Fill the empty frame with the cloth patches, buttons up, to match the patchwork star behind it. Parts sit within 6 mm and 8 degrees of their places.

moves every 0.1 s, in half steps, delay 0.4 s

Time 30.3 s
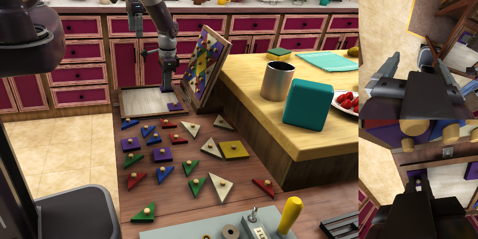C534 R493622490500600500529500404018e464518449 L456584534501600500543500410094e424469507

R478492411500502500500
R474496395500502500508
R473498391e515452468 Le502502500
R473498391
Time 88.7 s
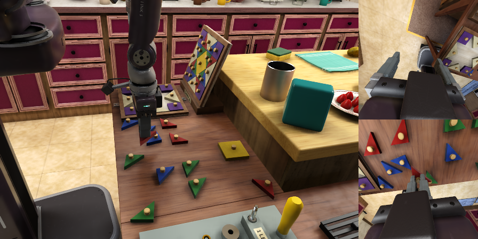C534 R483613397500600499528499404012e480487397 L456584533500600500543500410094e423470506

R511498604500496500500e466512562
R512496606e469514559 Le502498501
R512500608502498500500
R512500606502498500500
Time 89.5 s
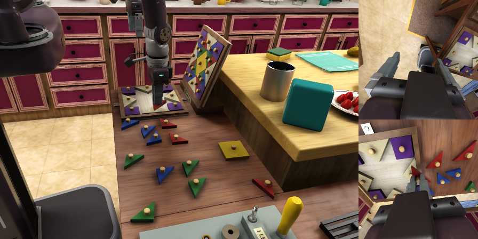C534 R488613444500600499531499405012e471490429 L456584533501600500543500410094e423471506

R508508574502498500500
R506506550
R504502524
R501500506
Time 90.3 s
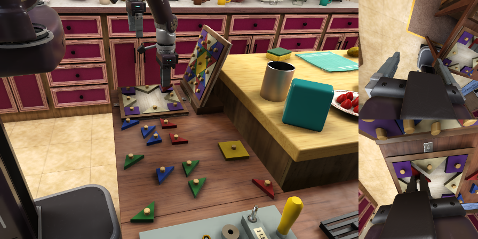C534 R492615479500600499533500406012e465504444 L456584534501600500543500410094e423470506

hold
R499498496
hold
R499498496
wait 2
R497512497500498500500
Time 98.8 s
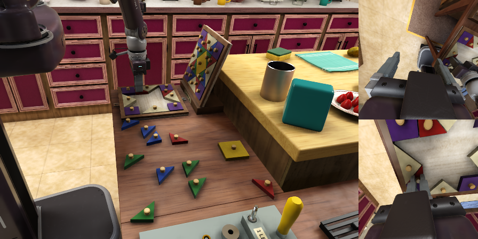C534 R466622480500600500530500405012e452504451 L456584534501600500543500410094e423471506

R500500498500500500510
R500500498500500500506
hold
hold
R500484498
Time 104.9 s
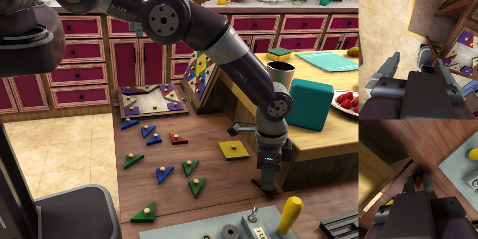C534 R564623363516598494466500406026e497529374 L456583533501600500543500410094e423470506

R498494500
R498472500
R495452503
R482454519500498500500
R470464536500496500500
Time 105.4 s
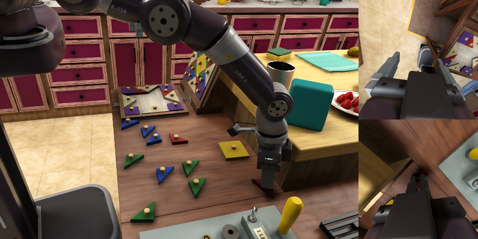C534 R564624363516598494466500406012e497530374 L456583533501600500543500410094e423471506

R454470557500492500500
R440474573500490502500
R432484583500488502500
R431494585500488502500
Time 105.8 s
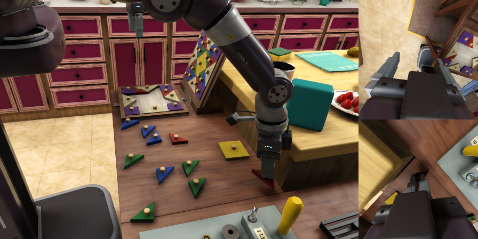C534 R562616366517598494467500406012e497520375 L456583533500600500543500410094e423470506

R431498585502488501500e490460550 Le502504501
R431498585502488501500
R432498585500488502500
R431500585500488502500
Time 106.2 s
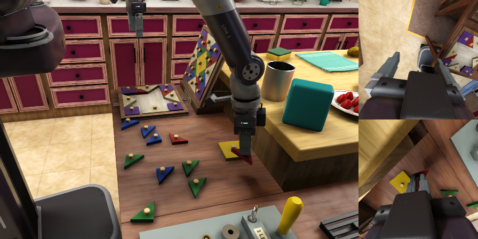C534 R549612382518598495474499403012e494504383 L456583533500600500543500410094e423471506

R429500586502488500500
R429500586502488500500
R431500585500488502500
R430500583500488502500
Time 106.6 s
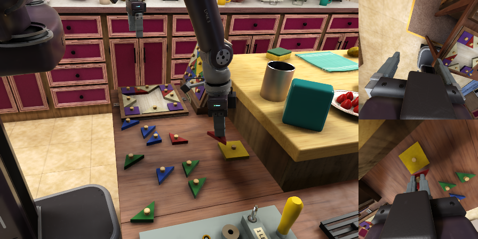C534 R534612400517598496483499401012e491496395 L456584533500600500543500410094e423471506

R430500583502488501500
R431500585502488501500
R428502584500488502500
R430502581500488500500
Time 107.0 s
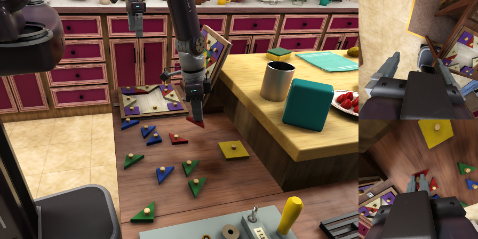C534 R520612419518598498492499400012e483493407 L456583533500600500543500410094e423471506

R433506580502488500500
R438510575502488501500
R450508558502490501500
R466506539
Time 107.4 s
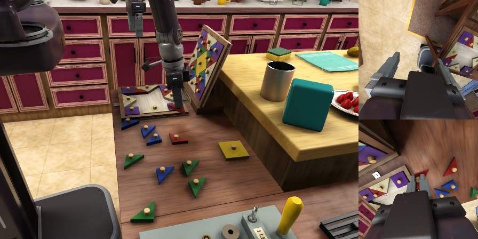C534 R505612438518598499501499400012e472493420 L456584533500600500543500410094e423471506

R483504521500498500500
R495502505500498500500
hold
hold
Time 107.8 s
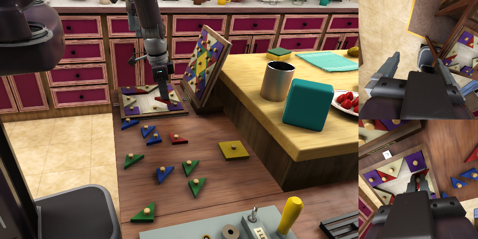C534 R493613452518598501509500400012e463495429 L456584534501600500543500410094e423471506

hold
hold
hold
R499500496
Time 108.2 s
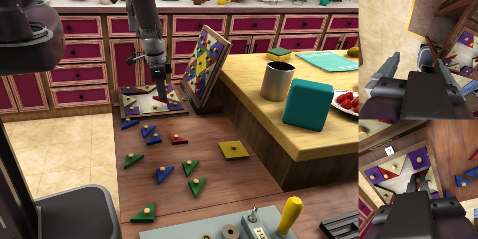C534 R492614454518598502509500400012e462496431 L456584533501600500543500410094e423471506

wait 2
R500498498
hold
R500500498
R499512496500502500500
R497524497500504500500
R497526497
R499522496
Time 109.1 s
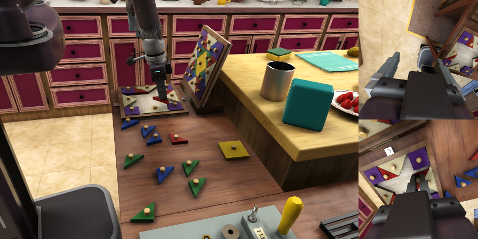C534 R492614454518598502509500400012e462496431 L456584533501600500543500410094e423471506

R502516491
R503510489
R502506493
hold
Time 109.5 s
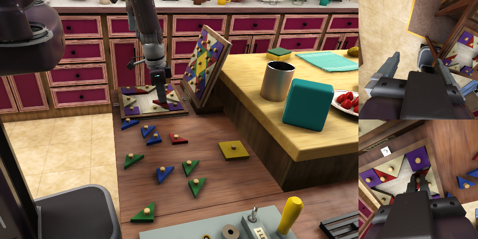C534 R492619454517598501508500400012e462500431 L456584534501600500543500410094e423471506

R500500498
hold
hold
hold
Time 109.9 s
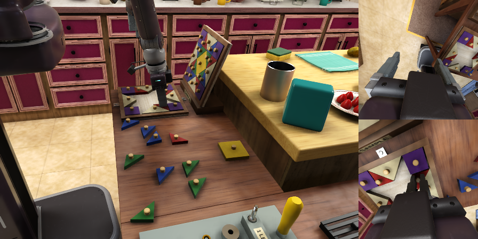C534 R493622452518598501508500400012e463502431 L456584533501600500543500410094e423471506

R498498499500500500510
R498498499500500500506
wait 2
R500486498
R500464498
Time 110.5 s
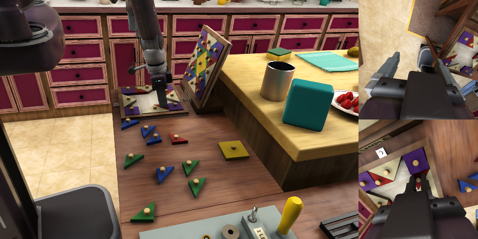C534 R493622452518598501508500400021e463503431 L456584533501600500543500410094e423471506

R502458485500506502500
R509472461501518504500
R518488432500532506500
R524496407500544510500
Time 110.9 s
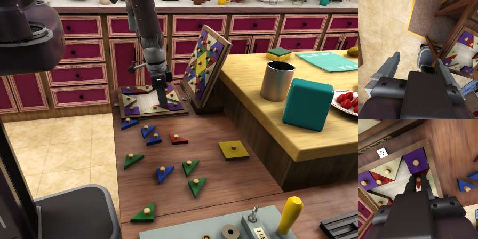C534 R493620452518598501508500400018e463502431 L456584534501600500543500410094e423471506

R527500394503550512508e559486448 Le502504500
R528500390503552512500
R529504392502552510500
R528510396502550510500
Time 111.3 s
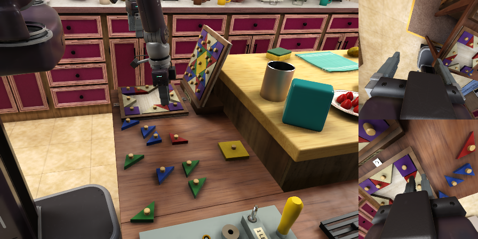C534 R496615442514599499490500400018e466495426 L456584534501600500543500410094e423471506

R524510414502542508500
R517508436501532506500
R509506461500518502500
R504502484500508500500
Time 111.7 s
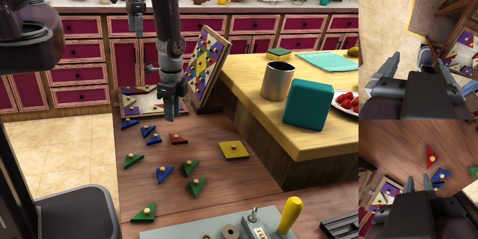C534 R502616418504600499453501412026e479493412 L456584533501600500543500410094e423471506

R500500498
R498500500
hold
hold
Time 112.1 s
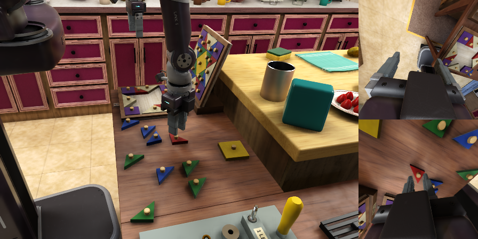C534 R505618406500600500436500423026e485495401 L456583533501600500543500410094e423471506

R498514499
R496528501
R496530501
R496522499
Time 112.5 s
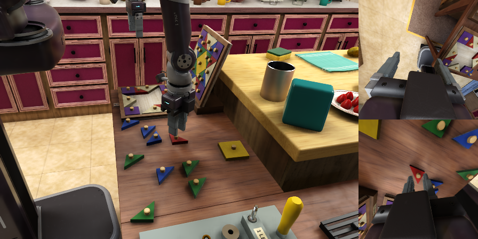C534 R505618406500600500435500424026e485495401 L456584533501600500543500410094e423471506

R498512499
hold
hold
hold
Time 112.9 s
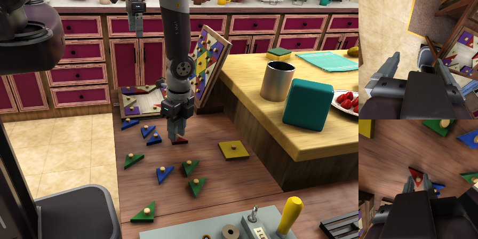C534 R505624406500600500435500424026e486500402 L456584533501600500543500410094e423471506

R498498500500500500474
hold
hold
hold
R500484498
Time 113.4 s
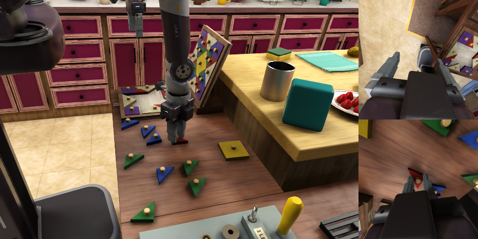C534 R505625406500600500435500424026e487501402 L456583533501600500543500410094e423471506

R500462498
R492454508500490500500
R477460524500474500500
R462468545500458500500
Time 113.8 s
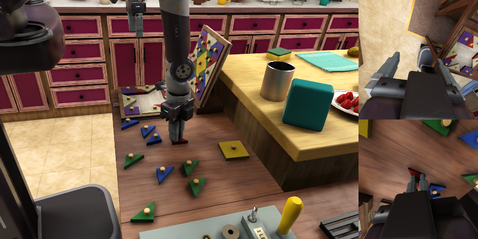C534 R505624407500600500435500424012e486501402 L456584533501600500543500410094e423471506

R449474560500442502500
R443482570500432502500
R442492572500430500500
R439498571500430500500
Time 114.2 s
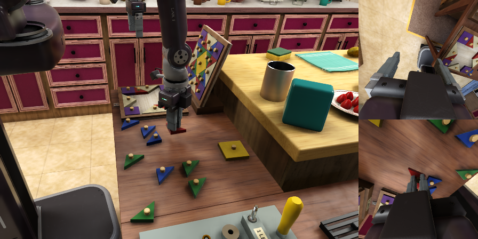C534 R502616410501600500446500416012e483493403 L456583533500600500543500410094e423471506

R437500571502430501500
R437502571502428501500
R439502571500428502500
R441504568500432502500
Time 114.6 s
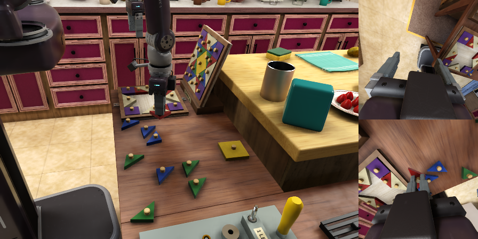C534 R490613425501600499494499400012e476489415 L456584533500600500543500410094e423471506

R443508568500434500500
R451508560502442500500
R463506542502456501500
R477504524502474501500
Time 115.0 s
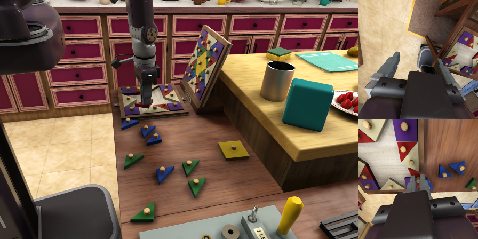C534 R476613441500600499546499411012e466489429 L456584533500600500543500410094e423471506

R490502509500490500500
R498500500500498500500
hold
R500500498
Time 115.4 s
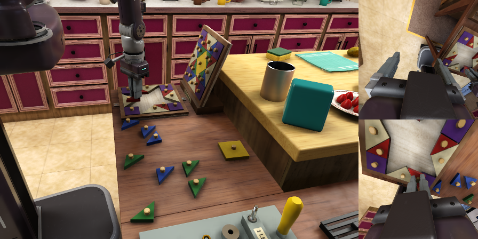C534 R467615453500600500576500435012e458490438 L455584534501600500543500410094e423471506

hold
hold
hold
R500512498
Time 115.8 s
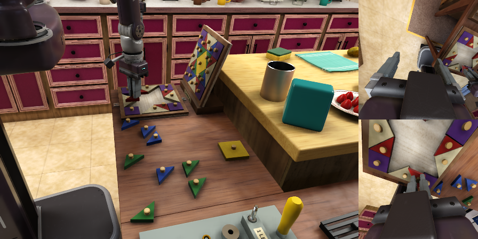C534 R466615453500600500578500437012e457491439 L456584534501600500543500410094e423471506

R498524499
R498526499
R498522499
R494516493
R492510492
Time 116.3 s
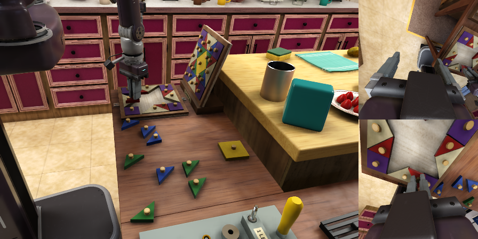C534 R466617454500600500578500437012e457492440 L456584533501600500543500410094e423471506

R492506494
R497504497
hold
hold
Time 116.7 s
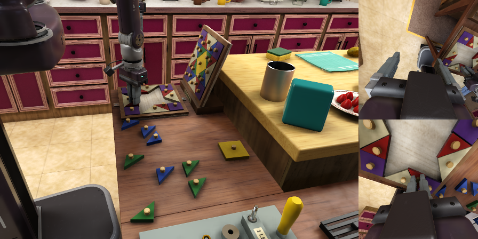C534 R466622453500600500578500437012e458497441 L456584534501600500543500410094e423471506

R500500500500500500510
R500500500500500500506
R500500498
hold
